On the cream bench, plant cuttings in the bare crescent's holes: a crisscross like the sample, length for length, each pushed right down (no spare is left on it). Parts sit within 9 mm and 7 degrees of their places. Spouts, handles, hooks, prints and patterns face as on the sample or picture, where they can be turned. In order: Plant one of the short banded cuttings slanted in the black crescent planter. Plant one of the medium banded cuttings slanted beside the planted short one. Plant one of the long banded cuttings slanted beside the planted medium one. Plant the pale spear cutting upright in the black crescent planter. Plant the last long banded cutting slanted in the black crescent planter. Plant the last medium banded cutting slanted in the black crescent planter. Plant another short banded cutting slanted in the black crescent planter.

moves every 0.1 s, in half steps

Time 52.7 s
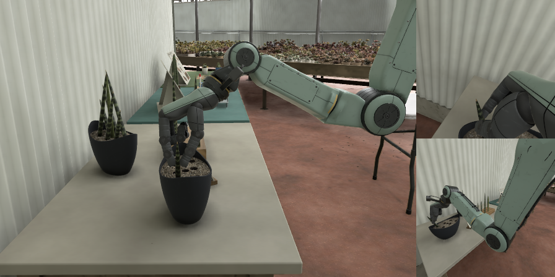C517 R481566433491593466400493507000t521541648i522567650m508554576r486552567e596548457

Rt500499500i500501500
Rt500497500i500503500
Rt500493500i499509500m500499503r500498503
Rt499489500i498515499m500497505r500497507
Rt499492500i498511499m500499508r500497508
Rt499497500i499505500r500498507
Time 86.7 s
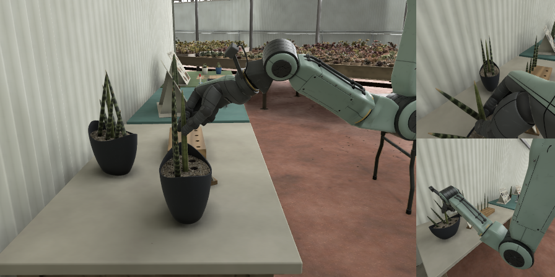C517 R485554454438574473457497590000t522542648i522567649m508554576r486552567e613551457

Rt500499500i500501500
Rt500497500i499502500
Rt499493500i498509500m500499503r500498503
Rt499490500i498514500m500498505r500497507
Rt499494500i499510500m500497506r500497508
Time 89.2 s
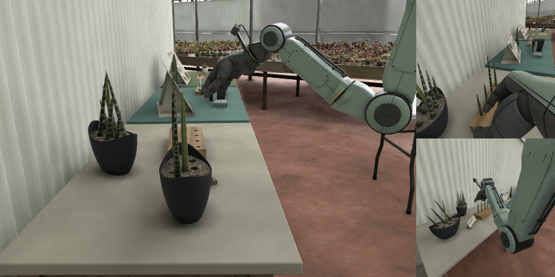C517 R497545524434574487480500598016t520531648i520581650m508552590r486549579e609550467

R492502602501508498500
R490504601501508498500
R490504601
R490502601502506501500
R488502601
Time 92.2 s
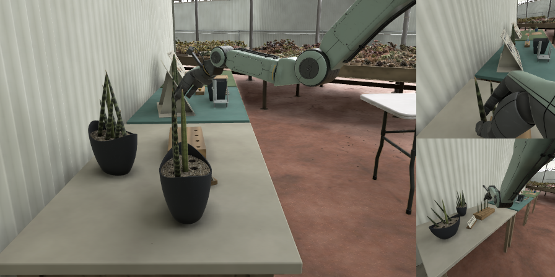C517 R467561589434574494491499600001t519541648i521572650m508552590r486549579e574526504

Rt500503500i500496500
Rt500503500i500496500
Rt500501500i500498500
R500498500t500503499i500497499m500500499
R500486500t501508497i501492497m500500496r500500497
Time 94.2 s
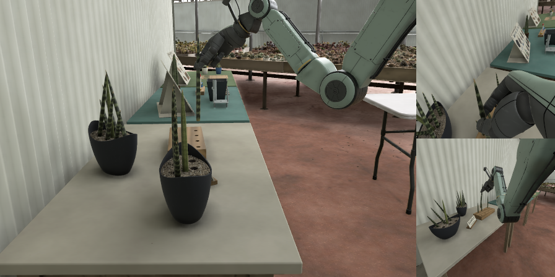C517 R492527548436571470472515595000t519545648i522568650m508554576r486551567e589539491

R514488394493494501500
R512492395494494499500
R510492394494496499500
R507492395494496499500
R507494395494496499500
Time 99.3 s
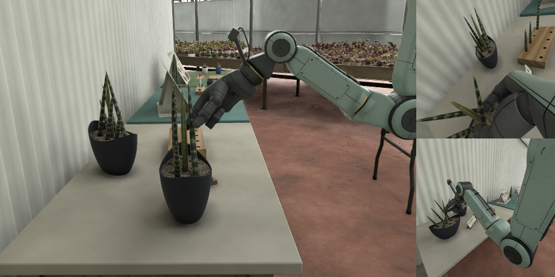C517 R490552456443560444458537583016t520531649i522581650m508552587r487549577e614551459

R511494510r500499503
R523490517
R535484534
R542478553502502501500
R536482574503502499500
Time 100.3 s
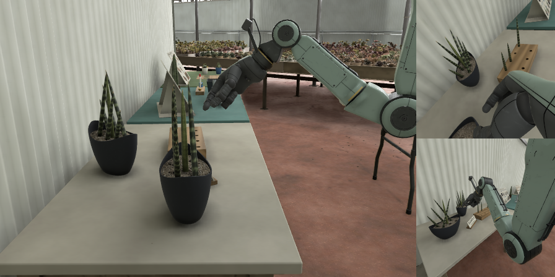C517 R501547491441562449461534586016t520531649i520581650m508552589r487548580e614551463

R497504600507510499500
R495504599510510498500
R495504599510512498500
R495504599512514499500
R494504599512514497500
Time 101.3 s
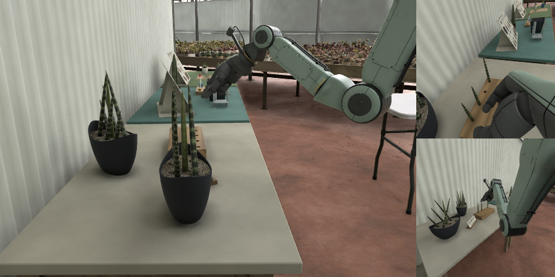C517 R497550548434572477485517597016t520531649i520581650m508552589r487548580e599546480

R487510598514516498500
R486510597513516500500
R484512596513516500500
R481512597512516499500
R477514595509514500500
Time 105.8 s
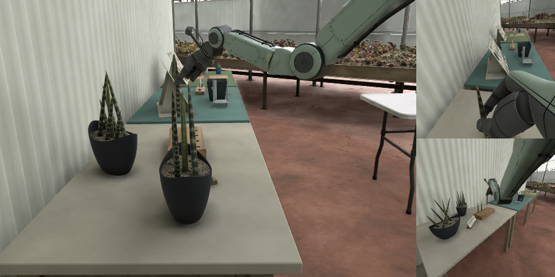C517 R471545595434575501504503600000t520546648i522569650m509554576r486551567e572523506

R534466414494488499500
R534470408491486500500
R529474405489484499500
R525476404488480501500
R522478402488476503500
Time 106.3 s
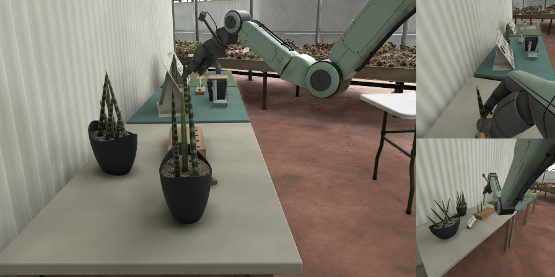C517 R480536569434574487491510599000t520546648i522569650m509554576r486551567e581534496

R517480402488472503500
R514482400488470503500
R509484400487468505500
R507486400487466505500
R507486400487466505500
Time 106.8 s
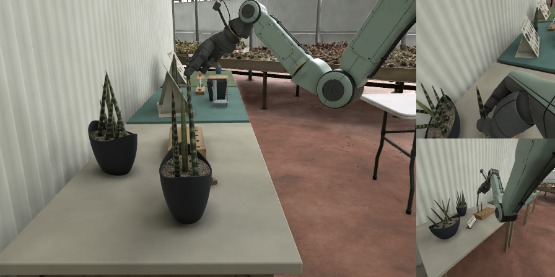C517 R484532543438570464468518593000t520546648i522569650m509554576r486551567e587539489

R505488399487466505500
R502492397486466507500
R501496399486466507500
R501498399486468507500
R502506397488470507500t503510497
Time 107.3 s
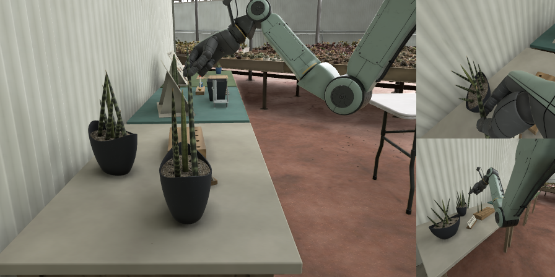C517 R486529511450560437438526574000t520546648i522569650m509554576r486551567e590542484

R502512397487472509500
R502520397489474510500
R500530401489478508500
R499538407492482507500
R501544423492486507500
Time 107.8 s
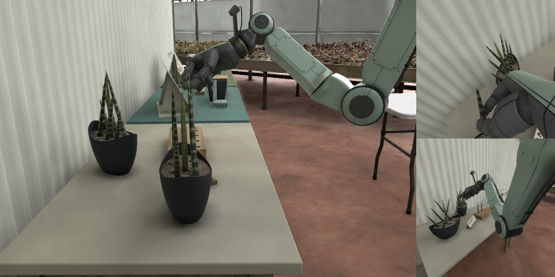C517 R487535482462551423421526556000t520546648i522569650m509554576r486551567e598547473

R502544444493490506500
R502536468
R501526483
hold
hold
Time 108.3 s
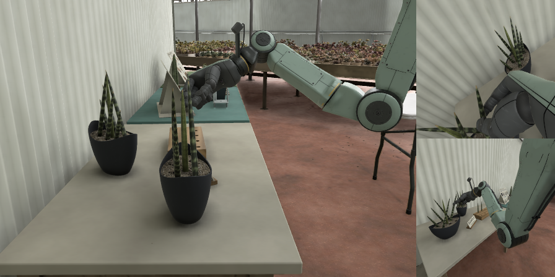C517 R488543473464547420418526551000t520546648i522569650m509554576r486551567e604549469

hold
R501510498
R501520494
R502522492501500503500
R502520492
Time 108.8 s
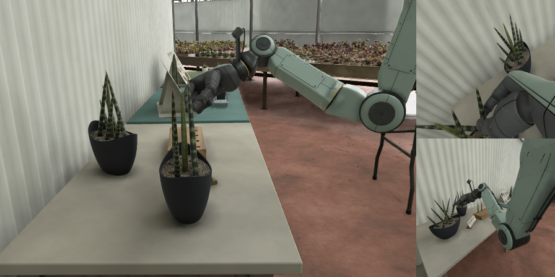C517 R488546472464547420418525552000t520546648i522569650m509554576r486551567e606549467

R502520492
R502520492
R501524489
R501530487
R503536484
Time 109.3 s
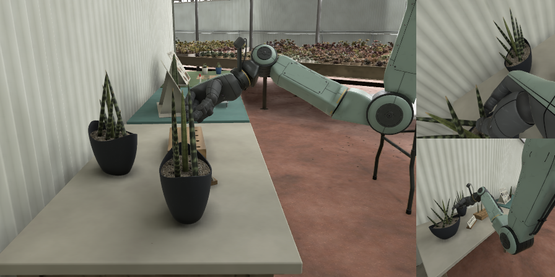C517 R488552470464547420418524552000t521546648i522569650m509554576r486551567e609550465

R501536483
R500532485
R501530487
R501526489
R501520489
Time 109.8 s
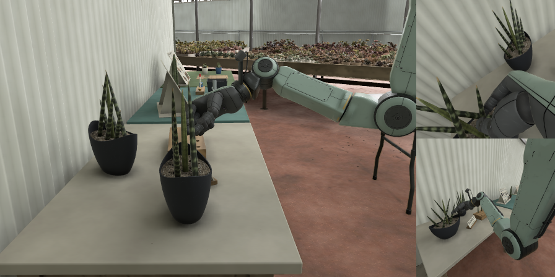C517 R489560466463547420418524552000t521546648i522569650m509554576r486551567e612550463

R501512494
hold
R500510496
hold
Rt501508498i501492497
R500508496t500503499i500497499
R500506496t500499500i500501500
R499504497
R501502498t500499500i500501500
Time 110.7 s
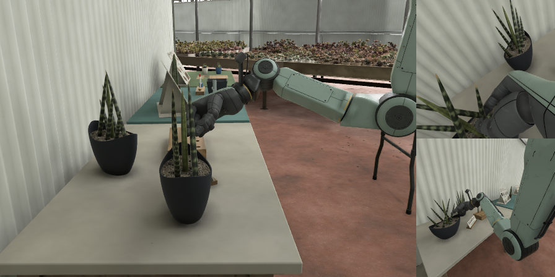C517 R489560466463547420418524552000t522544648i522570650m509554576r486551567e613550463

Rt500499500i500501500
Rt500497500i500503500
Rt499491500i499507500m500499503r500499504
Rt499489500i498511500m500498508r500499506
Rt498491500i498507500m500498509r500499506
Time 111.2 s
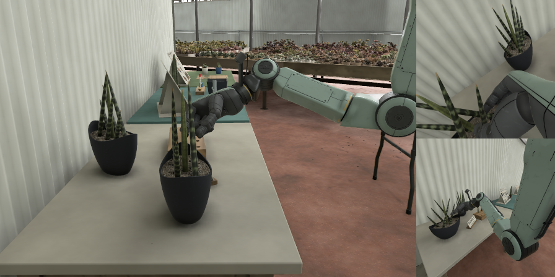C517 R489561466464547420418525552012t521534648i521580650m509552582r487550572e613550463

Rm499500507r500499507
R501498503m500500503r500499506
R505496513m500500503r500499505
R514492526m500500503
R523488546
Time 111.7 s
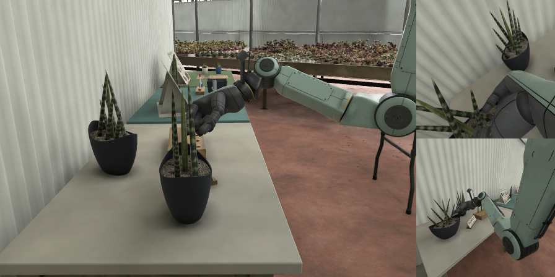C517 R491559470464547420418525552015t520532648i520581650m508551588r487549579e613550464

R527486566m500501502
R524488586
R519492597501502498500
R512494603503502499500
R505496602
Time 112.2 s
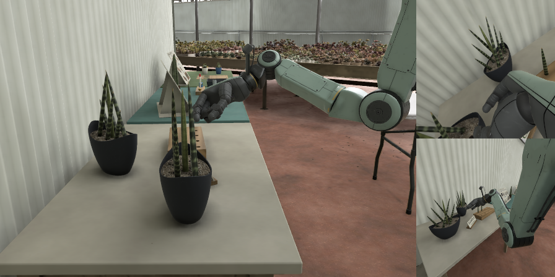C517 R496557493463548421419524553016t519532648i520581650m508552589r487549580e608549471

R503498603503502499500
R503500603504502500500
R501500602507504499500
R499500601507506499500
R501500602509506500500
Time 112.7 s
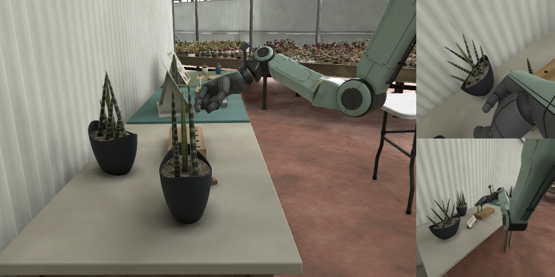C517 R496557525460551424420522556016t519532648i520581650m508552589r487549580e599544487

R501500602510508498500
R499502601512510497500
R497504600516512499500
R494506599516514499500
R490508597517514497500
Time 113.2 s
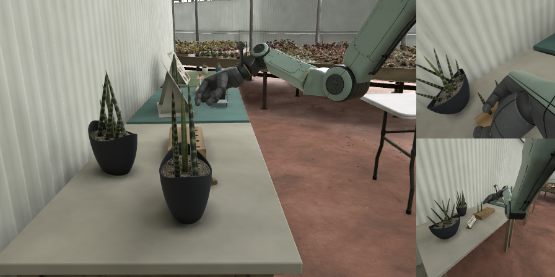C517 R495558551455559433426516565016t519532648i520581650m508552589r487549580e594537501

R482514595520516496500
R473518591521518497500
R463526584523518498500
R454532571523520498500
R448534546519518498500
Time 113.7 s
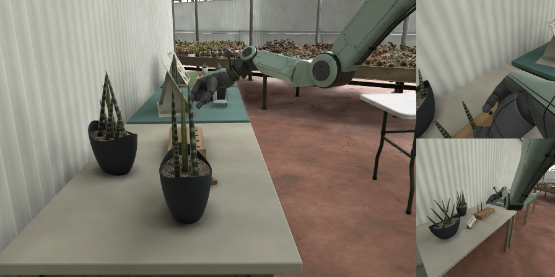C517 R485566577448572455438504578016t519532648i520581650m508552589r487549580e587529511

R449534525514514498500
R460528506509508500500
R473520492
R486510491
R495502496502502501500
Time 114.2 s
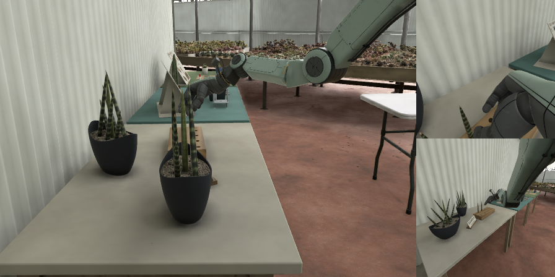C517 R477571579446574461441500581016t519532648i520581650m508552589r487549580e582526511

hold
R499500497
hold
hold
R494506495
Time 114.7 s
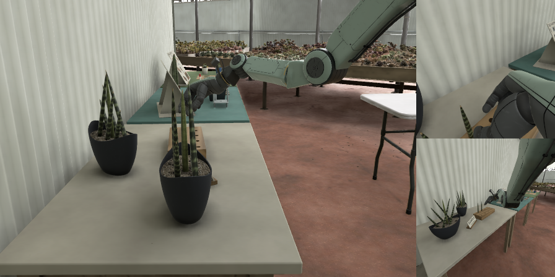C517 R477571578445574462442500581016t519532648i520581650m508552589r487549580e582526511

R485512489t500501500
R477514483t500504500i500496500
R474516481
R475518482t500504500i500496500
R478518485t500503500i501496500
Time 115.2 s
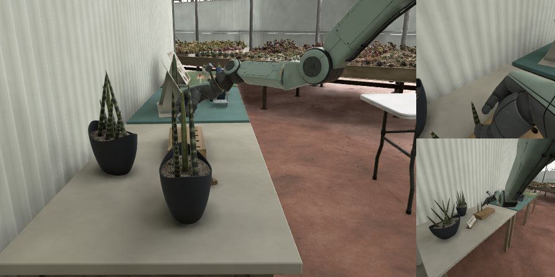C517 R471575574446574461442500581010t520535648i521578650m508552589r487549580e579526509

R480514486t500503500i501496500
R485512489t500503500i501496500
R492506494t500503500i500496500
Rt500503500i500496500
Rt500503500i500496500
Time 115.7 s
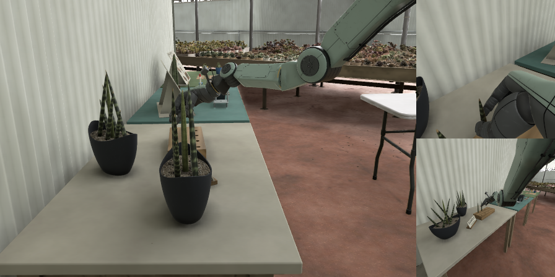C517 R468578572445574461442500581002t520540648i521571650m508552590r487549580e577525509

Rt499503500i500496500
Rt499503500i500496500
Rt500499500i500499500
Rt501504499i501496499m500500499r500500499
Rt501508497i501492497m500500496r500500496
Rt501511496i502490496
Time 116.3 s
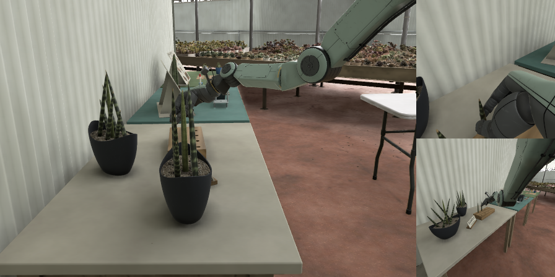C517 R468578572445574461442500581000t520543648i522567650m508552588r487549578e577525509

Rt501510497m500500496r500500496
R500498500t501511497i502490497m500500496r500500497
R500486500m500500496r500500497
R500470500m500500496r500501497
R500458500i501489496m500500496r500501497
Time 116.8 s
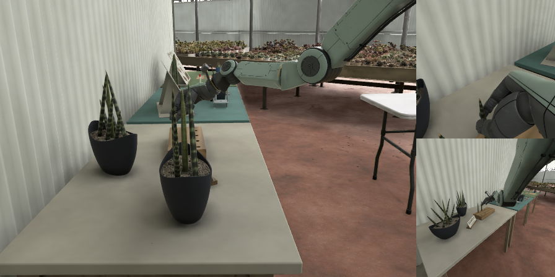C517 R468575572445574462442499581000t520544648i523567650m508553581r487549572e578525508

R502448496m500500496r500501497
R508442493m500500497r500501497
R514440484499498497500t501511497i502490496m500501497
R525436470497496496500r500501498
R536434455495494496500
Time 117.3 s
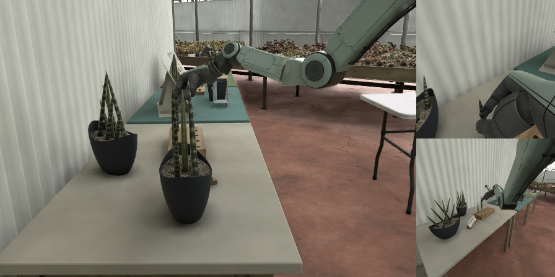C517 R472558568447575461441501581000t520544648i522566649m508553576r487551568e580529505

R541438442494490495500
R539442430491486496500
R528454421487484499500
R521464413487480500500
R515474407484476501500
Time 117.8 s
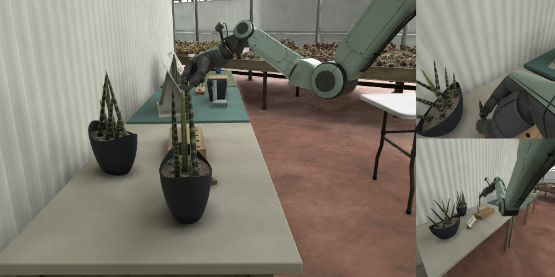C517 R481544548454573449433508573000t520544648i522567650m508554576r487551567e586535499

R507478404481476502500
R504484402481476502500
R502488402483474503500
R502492402482472505500
R502494402481472507500
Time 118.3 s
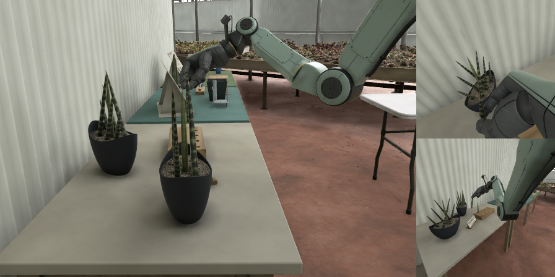C517 R483540523464564432419516557000t520544648i522567650m508554576r487551567e587538493

R500500401481474507500
R500508401481474507500
R501518403483472508500
R501528412485474508500
R501536428487478509500
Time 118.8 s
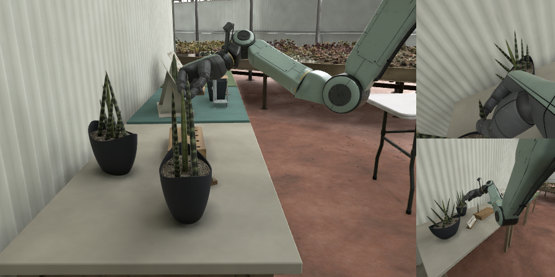C517 R485542493481549415406517530000t520544648i522567650m508554576r487551567e589541485

R502540444490484507500
R502534463494492504500
R503526479
R502518490
hold
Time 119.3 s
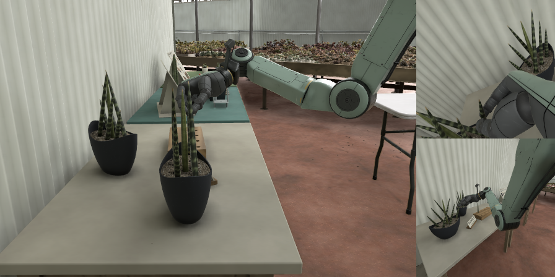C517 R486550484487544411404515522000t520544648i522567650m508554576r487551567e592543481

Rt502511497
hold
hold
R501506498499498497500
R501516494
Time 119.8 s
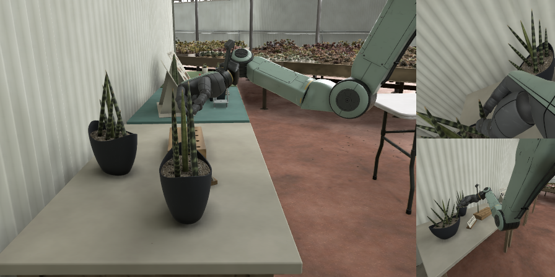C517 R486551484487544411404516522000t520544648i522567650m508554576r487551567e592543481

R500520491499500497500
R500520491
R502520492
R502520492
R501524489
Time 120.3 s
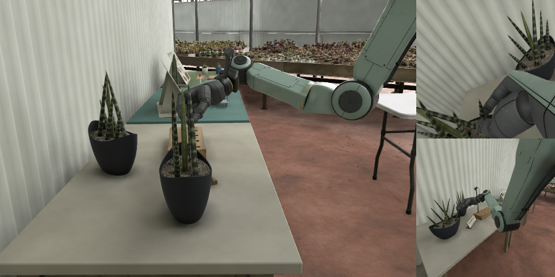C517 R486556481488544411404517521000t520544648i522567650m508554576r487551567e593544480

R501530487
R503534484
R501534483
R501534483
R502532486
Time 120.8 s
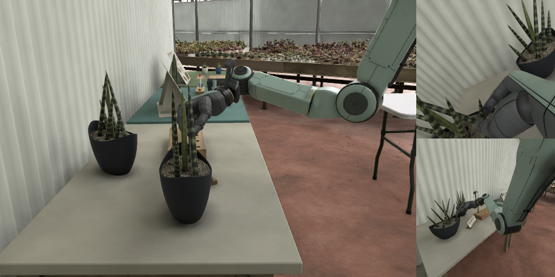C517 R486564478488544411404517521000t521544648i522566649m508554576r487551567e595545477

R501526487
R501520489
R501512494
hold
hold
Rt500509497i501493498
